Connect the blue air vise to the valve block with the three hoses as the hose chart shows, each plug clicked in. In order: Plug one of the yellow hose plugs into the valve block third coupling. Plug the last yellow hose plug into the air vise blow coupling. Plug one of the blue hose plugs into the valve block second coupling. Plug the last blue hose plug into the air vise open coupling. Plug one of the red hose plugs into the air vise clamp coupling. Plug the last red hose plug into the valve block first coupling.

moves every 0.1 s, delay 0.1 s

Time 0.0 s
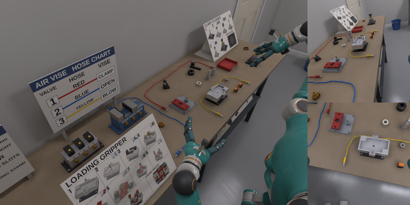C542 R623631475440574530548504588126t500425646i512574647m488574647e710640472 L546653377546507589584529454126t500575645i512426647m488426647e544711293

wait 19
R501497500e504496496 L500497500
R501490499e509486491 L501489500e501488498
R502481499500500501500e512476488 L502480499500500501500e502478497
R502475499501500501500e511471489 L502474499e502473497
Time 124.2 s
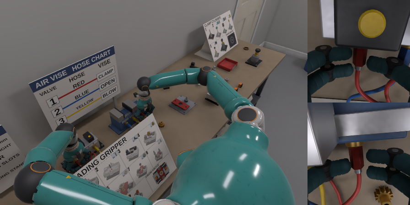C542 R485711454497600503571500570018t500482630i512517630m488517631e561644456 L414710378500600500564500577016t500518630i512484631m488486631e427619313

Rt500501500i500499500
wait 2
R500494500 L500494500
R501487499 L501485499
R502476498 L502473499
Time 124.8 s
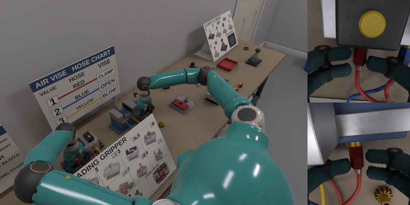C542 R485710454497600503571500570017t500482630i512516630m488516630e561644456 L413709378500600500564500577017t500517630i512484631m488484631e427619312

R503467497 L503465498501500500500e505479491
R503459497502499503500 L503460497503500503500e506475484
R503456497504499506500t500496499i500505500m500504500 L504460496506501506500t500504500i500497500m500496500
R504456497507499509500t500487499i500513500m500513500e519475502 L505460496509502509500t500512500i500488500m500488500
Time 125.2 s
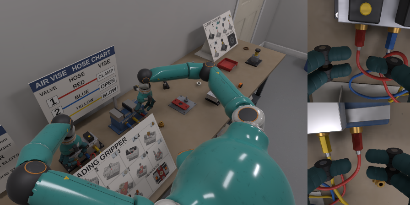C542 R486697454495600504571501571016t500483630i512516630m488516630e563637457 L414695377498600502564500577017t500517630i512484631m488484631e428611307

R505458497508499511500t500482504i500521507m500520507 L504459496510502511500t500518504i500480506m500480506
R505461498508499511500t500482512i500520514m500520514 L504461496510502511500t500519510i500481512m500481512
R504466498507498510500t500485514i500513512m500513512 L504467497509502510500t500516513m500487511
R502471498506499508500i500507507m500507507 L503473498507502508500i500493507m500493507
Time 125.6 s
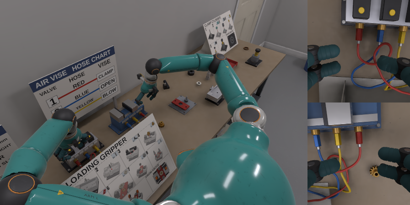C542 R488678453480597516569503572051t500466634i512534638m488534637e572628457 L416677376483597517567499574050t500534634i512466637m488467637e431602294

R502477499505499506500i500504503m500504503 L502478498506501506500i500495504m500495504
R501485499504499504500 L501485498504501505500
R501490500502500503500 L500490499502500503500
R500495500t500499499 L500496500501500501500
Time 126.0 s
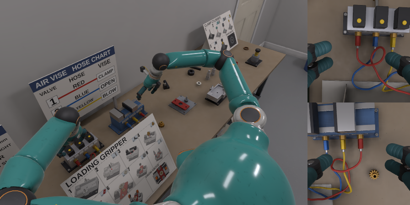C542 R488668452470593523568504574069t500457645i512543645m488543645e577624457 L417667375473593527568499573069t500543644i512457645m488458645e433599287

Rt500499500
Lt500501500
L500500500
hold
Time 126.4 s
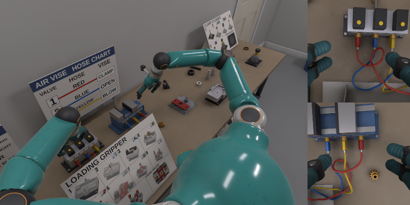C542 R488666452469592523568504573070t500456644i512543645m488543645e578623457 L417666375472592528568499573070t500544644i512457645m488457645e433599286

hold
hold
hold
hold
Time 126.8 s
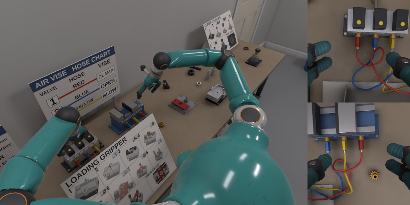C542 R488666452469592523568504573070t500456644i512543645m488543645e578623457 L417666375472592528568499573070t500544644i512457645m488457645e433599286

hold
hold
hold
hold
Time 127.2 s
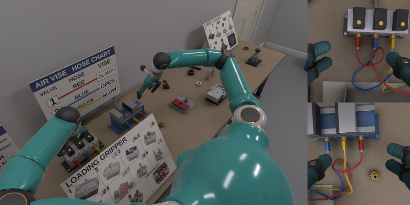C542 R488666452469592523568504573070t500456644i512543645m488543645e578623457 L417666375472592527568499573070t500544644i512457645m488457645e433599286

done
